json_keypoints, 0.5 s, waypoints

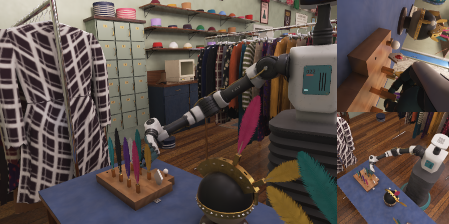R 449 -581 82, 85 -14 -51, 16 99 -1, 3, tips 15 33 124, 16 57 125, 7 44 71, -10 40 63, -21 39 57. Base. Camera 1095 97 506, -76 -61 -21, -61 79 -5
{"arm": {"points": [346.6, -564.0, 142.1, 447.0, -592.3, 81.6, 450.6, -569.9, 81.5], "thumb": [15.4, 32.7, 123.8], "index": [16.1, 57.0, 125.0], "middle": [6.5, 43.7, 70.8], "ring": [-9.9, 40.1, 62.6], "little": [-21.0, 39.4, 56.6]}, "base": [0.0, 0.0, 0.000]}

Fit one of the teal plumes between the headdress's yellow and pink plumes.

{"arm": {"points": [323.9, -534.3, 166.9, 425.5, -544.8, 103.0, 425.2, -524.8, 102.5], "thumb": [16.2, 38.2, 122.3], "index": [17.1, 50.9, 123.1], "middle": [6.6, 43.9, 65.4], "ring": [-9.8, 40.6, 58.9], "little": [-21.4, 40.7, 52.9]}, "base": [0.0, -0.5, 0.000]}
